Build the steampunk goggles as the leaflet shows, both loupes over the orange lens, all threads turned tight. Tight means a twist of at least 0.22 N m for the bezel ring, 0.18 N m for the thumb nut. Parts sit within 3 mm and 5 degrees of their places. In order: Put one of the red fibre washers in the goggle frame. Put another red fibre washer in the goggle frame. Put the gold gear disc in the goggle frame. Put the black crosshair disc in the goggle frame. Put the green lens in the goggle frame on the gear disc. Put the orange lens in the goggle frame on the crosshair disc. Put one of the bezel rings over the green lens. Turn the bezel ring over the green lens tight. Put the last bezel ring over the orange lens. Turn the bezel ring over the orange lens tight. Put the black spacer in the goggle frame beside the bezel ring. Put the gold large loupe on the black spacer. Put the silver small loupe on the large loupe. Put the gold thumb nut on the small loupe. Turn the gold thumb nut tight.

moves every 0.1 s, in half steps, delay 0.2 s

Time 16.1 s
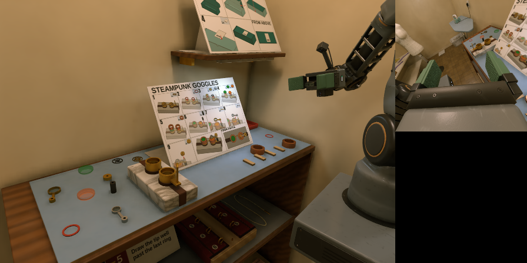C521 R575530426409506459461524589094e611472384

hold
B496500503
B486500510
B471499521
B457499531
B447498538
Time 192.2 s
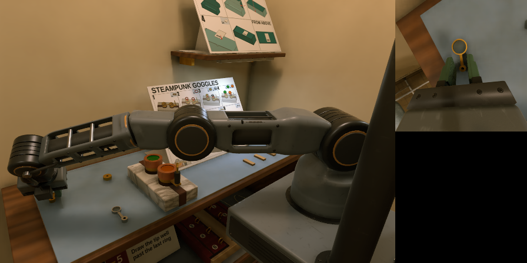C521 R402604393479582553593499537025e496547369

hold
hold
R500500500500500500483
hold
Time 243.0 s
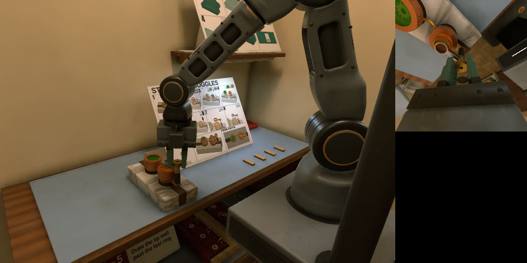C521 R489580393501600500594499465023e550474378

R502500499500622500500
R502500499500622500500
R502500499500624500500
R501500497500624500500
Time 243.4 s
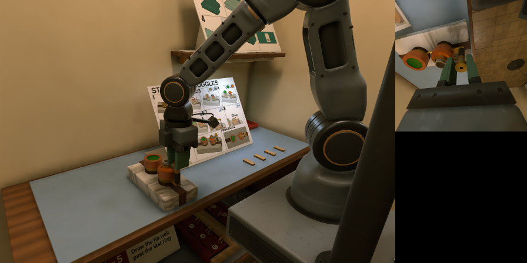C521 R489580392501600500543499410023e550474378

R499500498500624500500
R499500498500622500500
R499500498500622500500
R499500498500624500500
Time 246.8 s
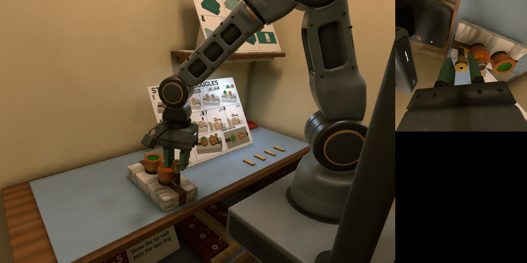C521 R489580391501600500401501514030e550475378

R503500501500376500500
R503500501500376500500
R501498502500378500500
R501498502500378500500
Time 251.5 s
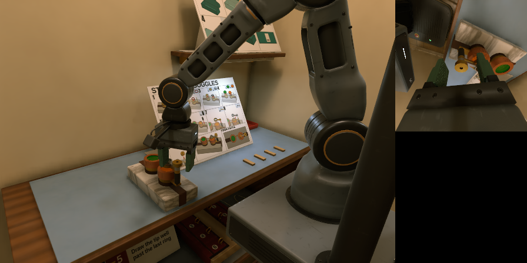C521 R488580391502600500405502531060e550475378

R499454498489514509500
R498440496477528517500
R498432496469540527500
R496428495464546532500
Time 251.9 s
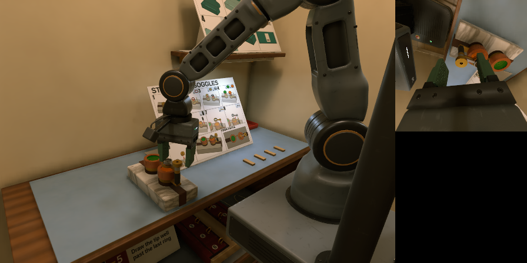C521 R488573391497600495407499538060e557473377

R492424497463550534500
R491424500460550533500
R493426499462548533500
R495430498465544529500
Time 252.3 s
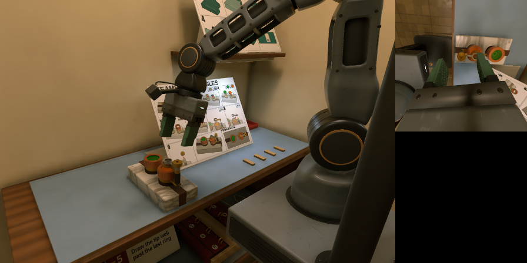C521 R487556390465590474430493571060e572471373

R496444500471534524500
R496460502480524518500
R496478502489514509500
hold
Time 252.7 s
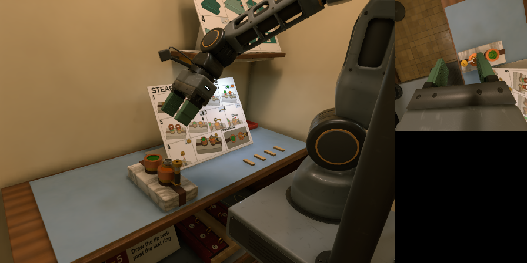C521 R486545390444577469450499587060e581471369

hold
hold
hold
hold
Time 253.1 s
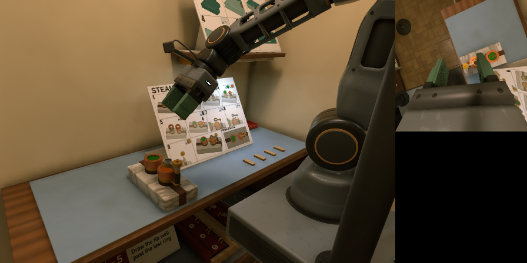C521 R485543390441574469454500589060e582471368

hold
hold
hold
hold
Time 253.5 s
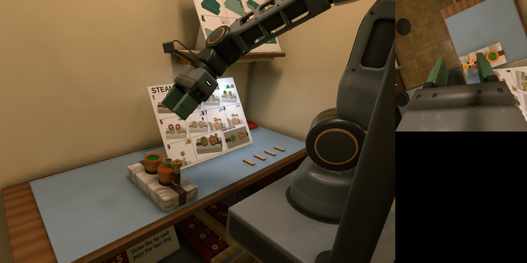C521 R485543390441574469454500589060e582471368

hold
hold
hold
hold
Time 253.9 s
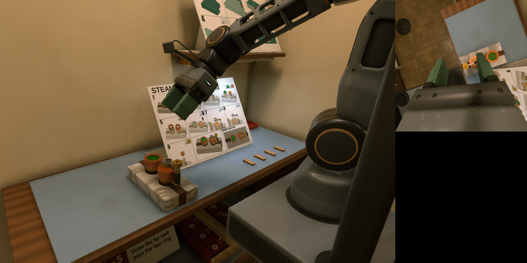C521 R485543390441574469454500589060e582471368

done
